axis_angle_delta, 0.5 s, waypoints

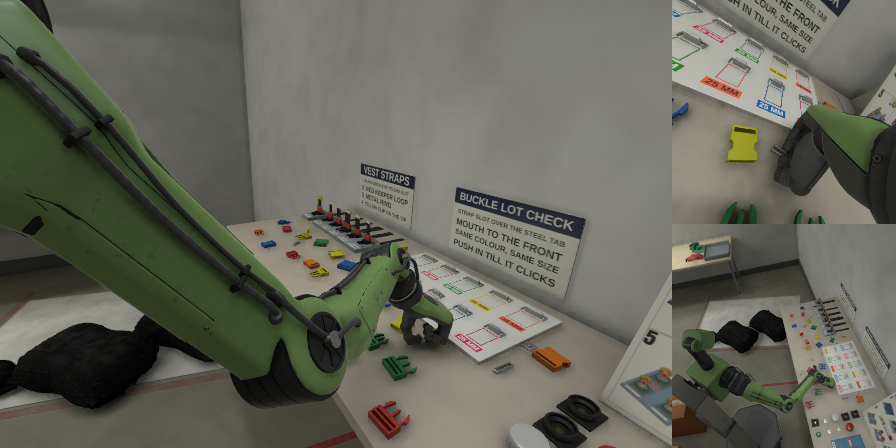R 509 -495 -3, 1 1 -100, 46 -89 0, 0, tips 18 34 106, 19 56 108, 7 44 69, -10 40 61. Base. Camera -73 -455 439, 92 23 -32, 25 -97 1

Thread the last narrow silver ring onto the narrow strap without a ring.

position: 0.6 -0.3 5.6; rotation: -0.95 0.20 -0.22 2.5; gripper: 0.0; thumb: 0.0 0.7 -0.3; index: 0.1 -0.7 -0.4; middle: 0.0 0.0 -0.4; ring: 0.0 0.1 -0.4
base: 0.0 0.0 0.0
